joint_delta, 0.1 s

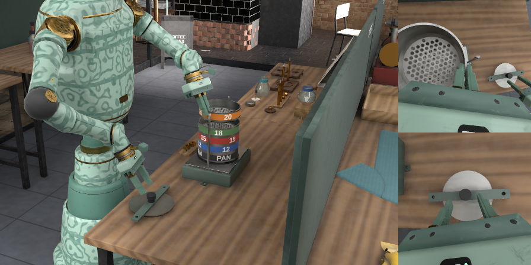R joints 51 58 -102 114 24 -58 -82, 375 -254 74, 50 9 -86, 18 -98 0, 58. L joints 54 21 -65 108 68 -109 -94, 481 32 264, 47 -16 -87, -34 -94 -1, 5. Torso joints 431. Base. Camera 1080 -1500 888, -35 85 -39, 92 39 2

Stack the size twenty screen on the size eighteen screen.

L499502499497496506491495 B500500500
